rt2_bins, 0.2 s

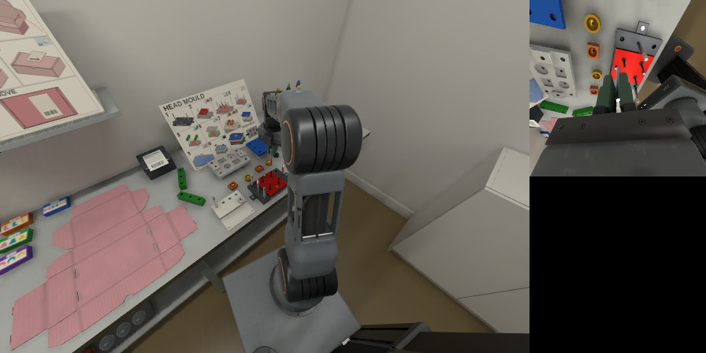R 473 -137 155, 0 0 -100, -81 -59 0, 9. Base. Head -27 49. Camera 9 131 612, 58 -29 -76, -45 -89 0

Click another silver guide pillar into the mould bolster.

0 131 109 104 128 128 128 255 128 128 128 128 128
